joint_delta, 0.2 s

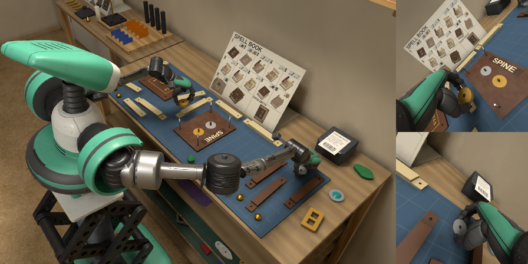R joints 97 48 -115 52 105 -34 1, 675 -430 25, 0 0 -100, 100 0 0, 36, tips 15 22 124, 24 72 125, 6 72 125, -10 43 56, -22 42 51. L joints 50 31 -39 116 34 -94 37, 509 94 122, 0 0 -100, -98 21 0, 36, tips 15 -20 124, 24 -71 125, 6 -72 125, -10 -42 56, -22 -42 51. Torso joints 258. Base. Camera -193 -859 1081, 46 56 -70, 77 -63 0

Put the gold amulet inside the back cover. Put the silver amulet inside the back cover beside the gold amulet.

R500500500500501500499485t501511498i499495499m500494498r500500500l500500500 L534416443460455482529485t501488498i499506499m500505499r500500500l501500501 B500500500
